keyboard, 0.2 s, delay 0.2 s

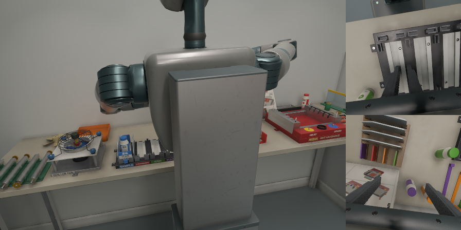R 259 432 1232, 0 100 0, -98 0 -18, 128. L 8 559 987, 0 100 0, -99 0 -17, 20. Base. Camera 601, -2 38 93, 100 6 0

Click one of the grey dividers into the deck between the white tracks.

L> r26 s1
